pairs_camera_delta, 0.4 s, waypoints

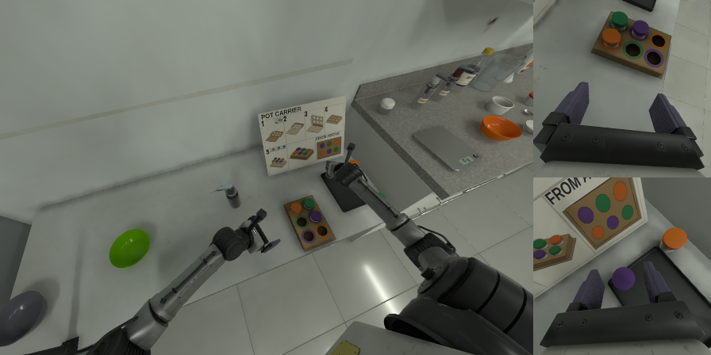R 313 -51 849, 10 -24 96, 99 12 -8, 62. L 3 194 679, 65 0 76, 52 72 -46, 94. Base. Camera 788, 0 -53 -85

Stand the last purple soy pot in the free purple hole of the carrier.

R: position x=-1 y=+6 z=+28 | L: position x=+0 y=+0 z=+0 | base forward=+0 left=+0 turn_left=+0.0
